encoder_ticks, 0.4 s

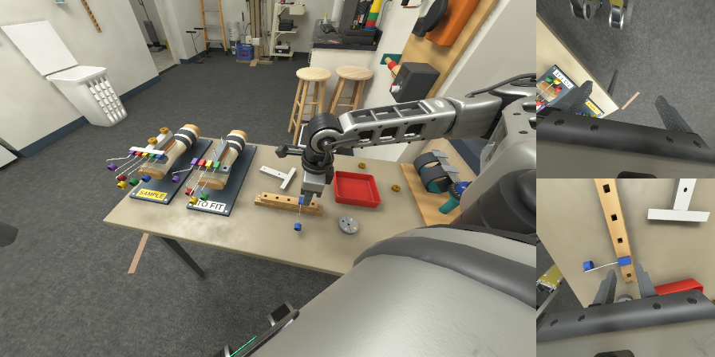R joints 84 77 -101 131 -104 78 9, 318 -292 876, 3 -2 -100, 73 -68 3, 34. L joints -30 126 50 122 -56 85 -125, 334 227 1095, 0 0 -100, 0 100 0, 110. Torso joints 407. Base. Head -31 47. Camera 108 -40 1279, 59 -35 -73, -51 -86 0
3001,2922,901,3536,861,2939,2146,34,1708,3485,2621,3438,1406,3015,625,110,407,0,0,2048,1700,2585

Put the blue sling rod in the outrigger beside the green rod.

2967,2908,884,3510,831,2903,2140,34,1708,3485,2621,3438,1406,3015,625,110,407,0,0,2048,1700,2585
